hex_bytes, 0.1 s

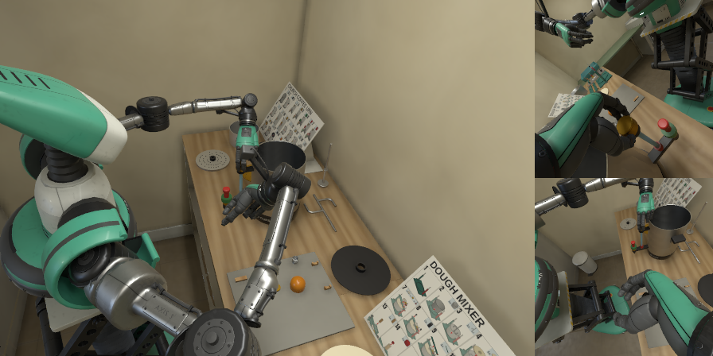R -57 622 597, -67 71 -22, 10 38 92, 29, tips 15 25 124, 24 69 125, 6 69 125, -10 40 66, -21 39 60. L -44 779 1006, 0 98 -18, 0 18 98, 30, tips 17 -25 124, 24 -70 126, 6 -69 125, -10 -43 56, -22 -41 51. Base. Camera 1034, 4 64 77, 100 -6 0

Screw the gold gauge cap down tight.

800800800800800800B12800800800800800800800800800800800800800800800800800800800800800D6D7F17FB7FF8008008008008008008008008007FB7F47FA800800800
